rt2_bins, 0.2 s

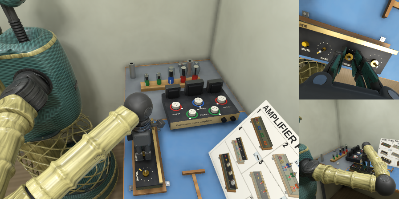R 519 -445 67, 0 0 -100, -2 -100 0, 27. Base. Camera 526 -875 685, 5 76 -64, 99 -11 -5

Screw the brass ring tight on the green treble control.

0 129 128 128 128 128 163 194 128 128 128
